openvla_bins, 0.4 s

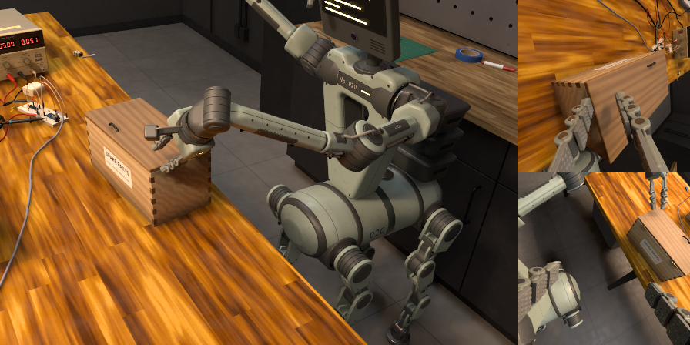R 63 -422 1367, -10 99 -12, -99 -11 0, 116. L -192 -35 1110, -50 28 82, -40 -92 8, 35. Camera 752, 5 -84 -54

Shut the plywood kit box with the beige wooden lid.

128 128 128 128 128 128 255 132 134 125 129 129 127 78
